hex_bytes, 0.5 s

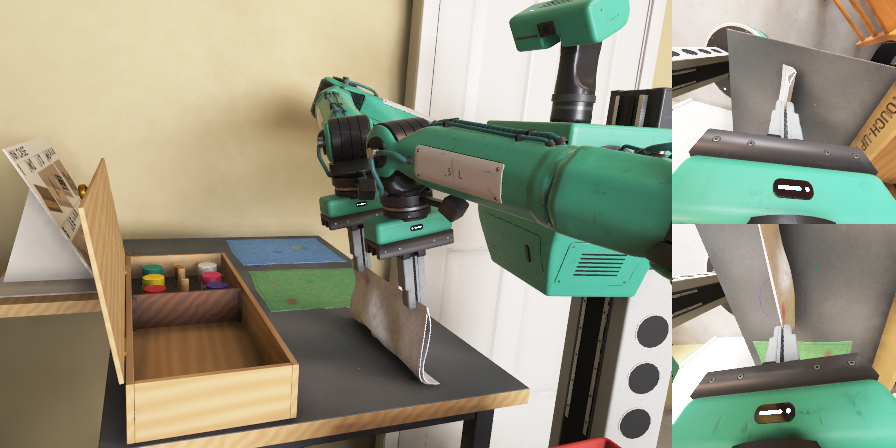R 59 235 850, 17 98 7, -92 19 -35, 2. L 122 236 691, 17 98 6, -92 18 -35, 2. Base. Camera 351, 1 20 98, 100 -6 0

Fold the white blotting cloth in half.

7F794A8BA8F17FA800FFF7FC9468B68FF8177FEFFF800800800
